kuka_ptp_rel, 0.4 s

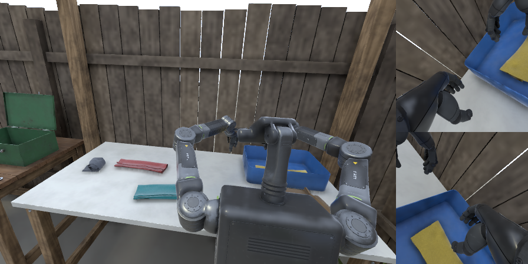R joints 127 29 -108 68 -82 53 -161, 710 -155 153, 7 0 -100, 93 36 6, 54, tips 15 12 125, 21 81 125, 4 81 125, -12 81 122, -28 84 109. L joints 124 20 -102 66 90 -57 27, 709 71 153, 7 0 -100, -93 36 -6, 54, tips 15 -12 124, 21 -81 125, 4 -81 126, -13 -82 122, -28 -83 109. Torso joints 144. Base. Camera -367 160 641, 93 12 -35, 14 -99 4

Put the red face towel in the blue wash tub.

R: PTP_REL {A1 -0.06, A2 0.03, A3 0.02, A4 -0.09, A5 0.05, A6 -0.02, A7 -0.12}
R: GRIP(54.6)
L: PTP_REL {A1 -0.06, A2 -0.12, A3 -0.02, A4 -0.07, A5 -0.05, A6 0.02, A7 0.05}
L: GRIP(54.8)
SET_base({forward 0.1, left 119.3, turn_left -0.06})
